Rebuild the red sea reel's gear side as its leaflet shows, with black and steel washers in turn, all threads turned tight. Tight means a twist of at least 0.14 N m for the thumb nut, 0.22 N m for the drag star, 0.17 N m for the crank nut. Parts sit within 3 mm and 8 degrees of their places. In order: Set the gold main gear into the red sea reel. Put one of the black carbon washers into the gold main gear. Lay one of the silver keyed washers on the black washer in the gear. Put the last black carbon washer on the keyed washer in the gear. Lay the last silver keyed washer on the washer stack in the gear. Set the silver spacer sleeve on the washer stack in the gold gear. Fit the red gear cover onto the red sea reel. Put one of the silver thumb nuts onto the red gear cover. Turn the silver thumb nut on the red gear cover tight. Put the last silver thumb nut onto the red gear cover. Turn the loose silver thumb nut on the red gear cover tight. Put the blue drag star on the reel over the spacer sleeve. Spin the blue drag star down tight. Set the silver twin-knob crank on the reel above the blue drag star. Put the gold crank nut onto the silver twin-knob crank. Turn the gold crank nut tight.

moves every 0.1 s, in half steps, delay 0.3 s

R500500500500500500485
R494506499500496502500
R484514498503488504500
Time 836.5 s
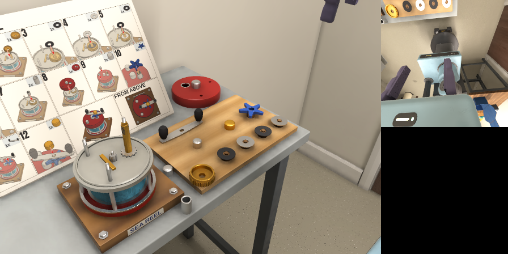C536 R559535380500600509567493574072e597465306

R465530497507476509500
R447548496511462517500
R432560494509452523500
R422566491508446527500
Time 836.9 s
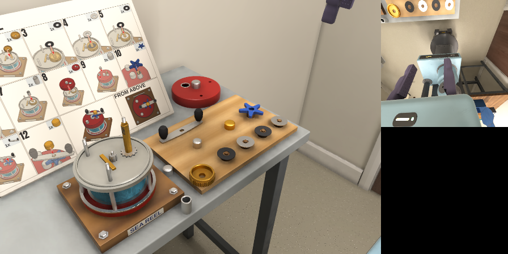C536 R555539379496599511560494580057e598465307

R420568490506444527500
R420568490504444530500
R420568490503444532500
R421566488499446533500
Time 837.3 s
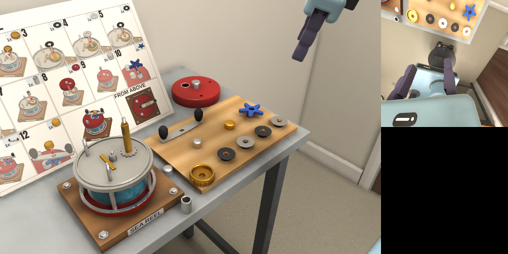C536 R537554377470595510522496598057e602463321

R427562487496448529500e495534658
R433558488494452527500e489548655
R435556487494456525500e484562652
R438554489491456524500e480576649
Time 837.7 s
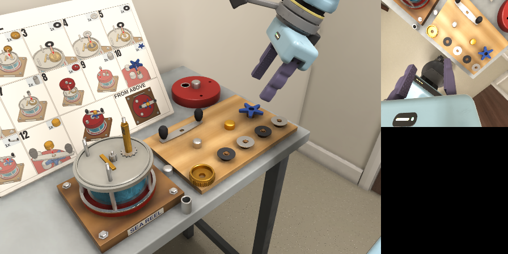C536 R523567375451587495488498599057e602467352

R439554487489456524500e472588640
R439556487487456524500e464598627
R441556485485456522500e458604609
R450554487485460518500
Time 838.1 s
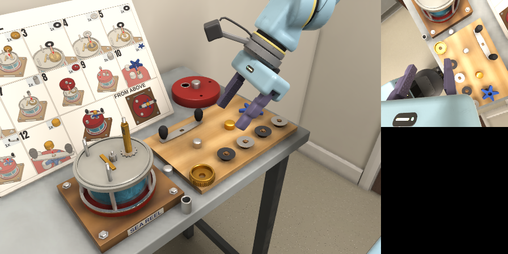C536 R509578372442576472456499590057e597482383

R460550490488468514500
R477540493493480509500
R487528496497490505500
R496514499
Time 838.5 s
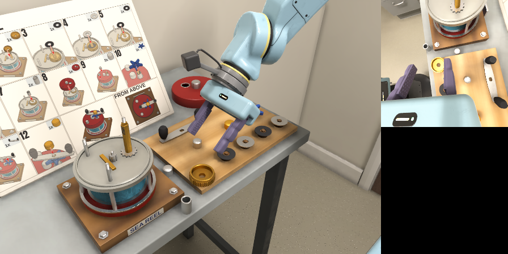C536 R498590369444564448432500573057e588503402

hold
R502500500
hold
R502504500
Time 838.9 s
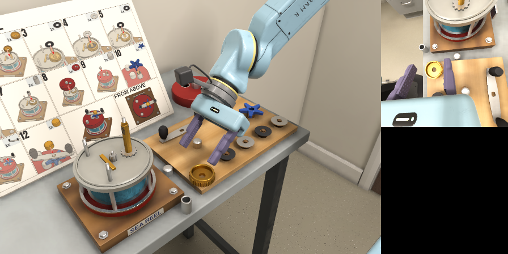C536 R496594368445562444429500570057e585508405

R504516497
R507528493
R509542491
R509546491
R507536493
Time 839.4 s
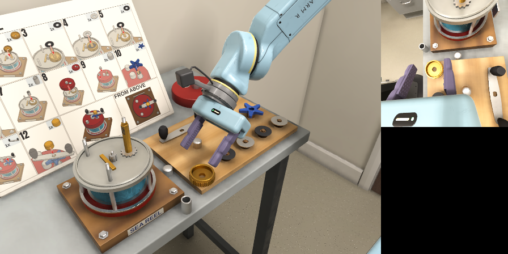C536 R497596368445562444429500570057e585511407

R505520495
hold
hold
R500500500500498500460
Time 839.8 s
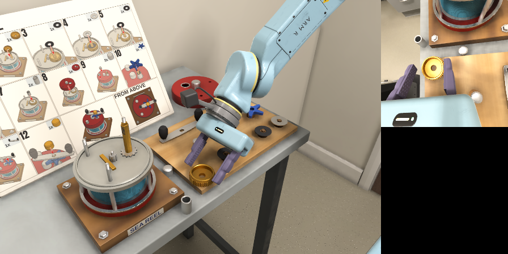C536 R499604366445562444429500570057e585518411

R500500500500498500460
R500500500500500500460
R500500500500500500460
R500500500500500500490
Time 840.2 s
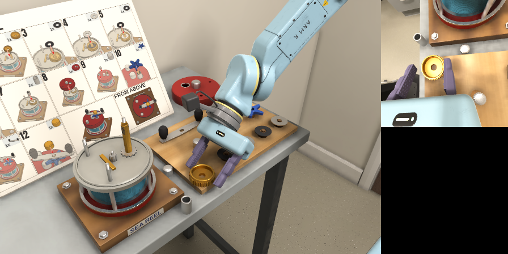C536 R499605366445562444428500570053e584518411

R500500500500500500490
R500500500500500500490
hold
hold
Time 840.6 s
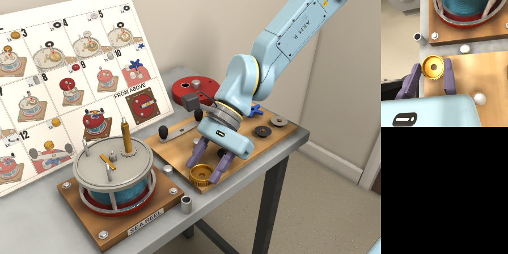C536 R499605366445562444428500570045e585518411

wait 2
R500484500
R498466498
R488442498500502500500
R473426498500506500500
R455416497500508500500
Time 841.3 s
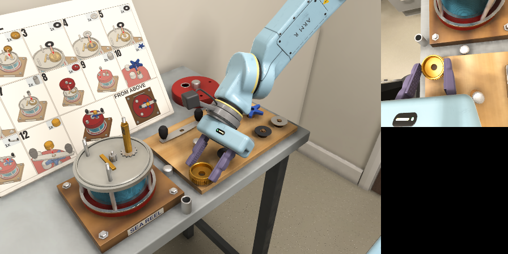C536 R499601366445562444428500570044e585514409

R441416495500510502500
R431414496500512502500
R433416496500512500500e472452446
R433416496500512500500
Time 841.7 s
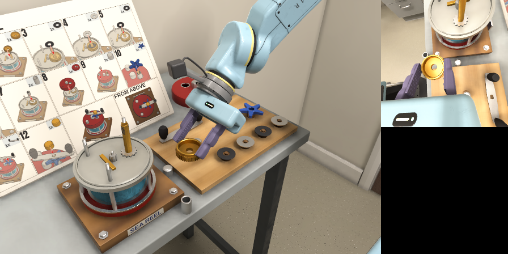C536 R490584365442562447432499574044e582501399

R435422496500512500500
R445448496500510500500
R455478499500508502500
R472506500
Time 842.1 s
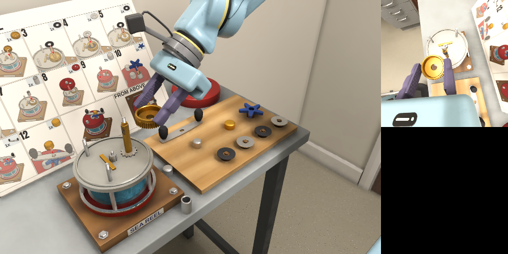C536 R475567364438562453439500580044e576491386

R488522500500502500500
R498518500
hold
hold
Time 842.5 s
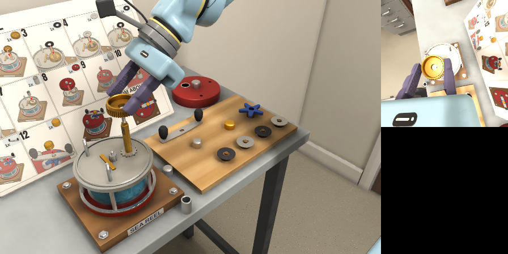C536 R469566364436562455443499582044e571492384

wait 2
R500500502
hold
R500506502
R500510500
R500512500
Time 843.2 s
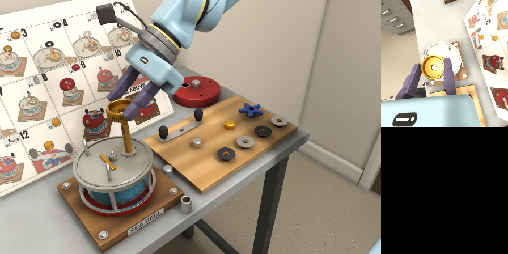C536 R469567364436562455443499582044e571492385

R500510500
R500510500
R500510500
R500512500
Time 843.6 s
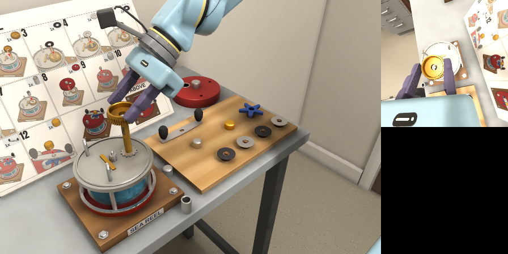C536 R469569364436562455443499582044e570494386

R500512500
R500510500
R502510500
R500512500
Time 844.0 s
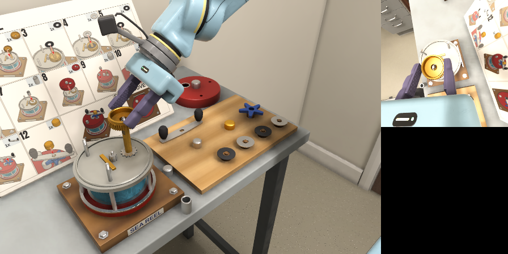C536 R469572364436562455443499582044e569496387

R500512500
R500510500
R500510500
R500512500
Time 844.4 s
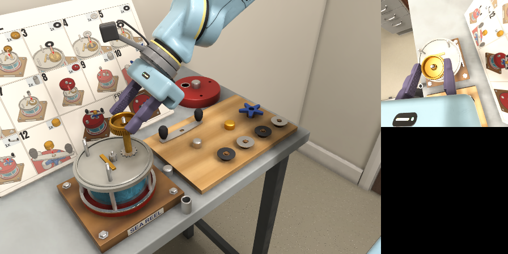C536 R469574364436562455443499582044e569497389

R500512500
R500512500
R500510500
R500510500
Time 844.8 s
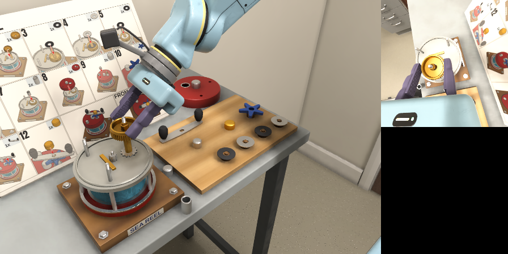C536 R469577364436562455443499582044e568499390

R500510500
R500512502
R500512502
R500510500
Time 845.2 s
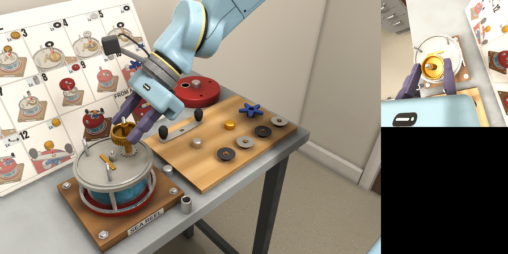C536 R469579364436562455443499582044e568501391

R500510500
R500510500
R500512500
R500512500
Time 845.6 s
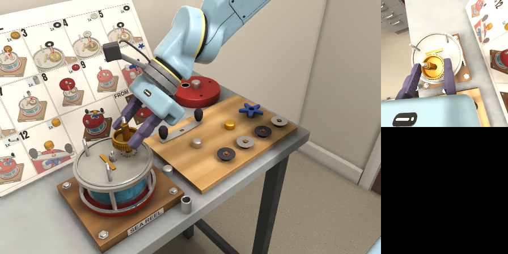C536 R469581364436562455443499582044e567502393

R500512500
R500510500
R500510500
R500508500
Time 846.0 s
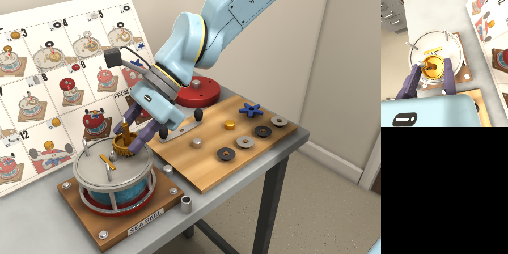C536 R469584364436562455443499582044e567504394

hold
hold
R500502500502500500510
R500502502502500500509
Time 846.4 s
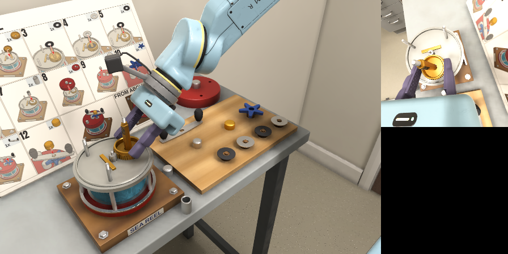C536 R469586364436562455443500582044e566506395

hold
hold
R500498500
R498492502
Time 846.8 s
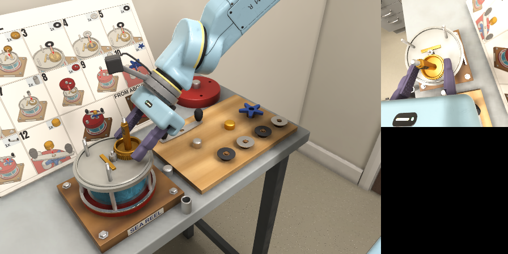C536 R469586364436562456443499582054e566506395

R501484504
R513480506
R530484512500500500494
R558500520
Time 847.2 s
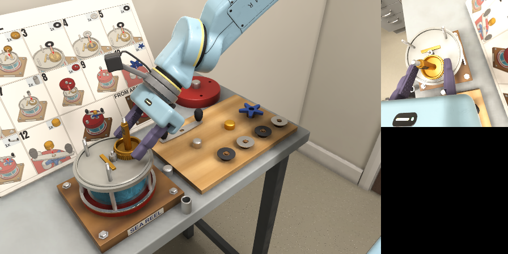C536 R469584365436563456443499582054e567504394

R581518526
R594526532e584518548
R596526532498498500500e588520545
R598528534
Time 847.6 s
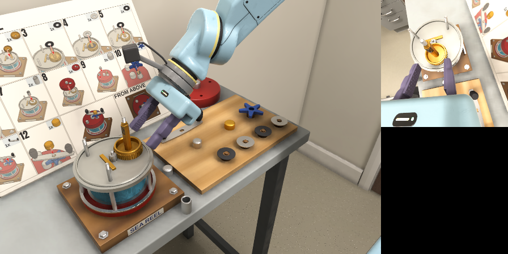C536 R480584369436563456443499582048e577502398

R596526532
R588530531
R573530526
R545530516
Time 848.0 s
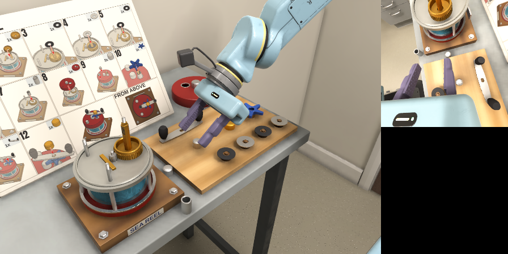C536 R501590376436562455442499581048e596506406

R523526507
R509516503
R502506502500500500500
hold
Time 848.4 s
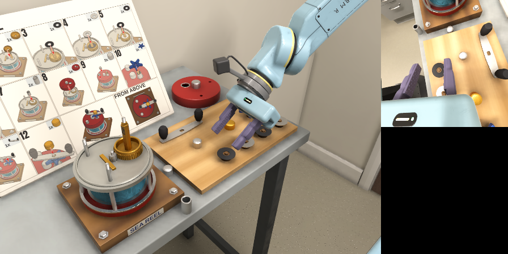C536 R512596380436562455442499581048e605510410

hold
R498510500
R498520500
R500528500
